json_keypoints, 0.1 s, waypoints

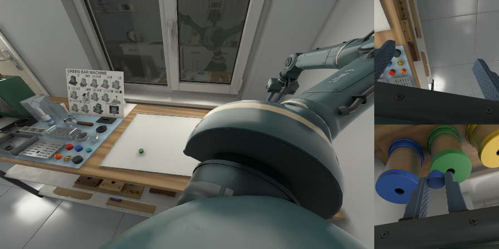R -19 -787 193, 7 -25 -96, 96 28 0, 23. L 480 31 352, 0 0 -100, 0 100 0, 110. Base. Head -60 40. Camera 72 -73 517, 38 -66 -64, -87 -50 0
{"right": {"points": [-27.5, -756.7, 308.5, -39.3, -793.0, 192.7, 2.1, -780.9, 192.7]}, "left": {"points": [479.7, 31.6, 471.7, 479.7, 96.4, 351.6, 479.7, -33.6, 351.8]}, "base": [0.0, 0.0, 0.000], "head": [-1.046, 0.699]}

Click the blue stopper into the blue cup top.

{"right": {"points": [-78.2, -796.5, 311.1, -91.1, -829.6, 195.2, -58.2, -825.8, 195.2]}, "left": {"points": [479.6, 31.4, 471.7, 479.6, 96.3, 351.7, 479.6, -33.7, 351.7]}, "base": [0.2, 0.4, 0.000], "head": [-1.030, 0.697]}
